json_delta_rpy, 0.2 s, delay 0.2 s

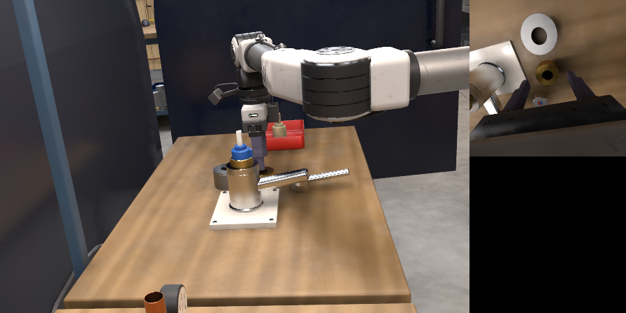R 739 -214 60, -1 0 -100, 3 -100 0, 75. Base. Camera 598 829 431, 17 -93 -33, -98 -15 -10

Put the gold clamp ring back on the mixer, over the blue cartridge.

{"arm": {"position": {"x": 0.5, "y": -0.9, "z": -13.3}}}
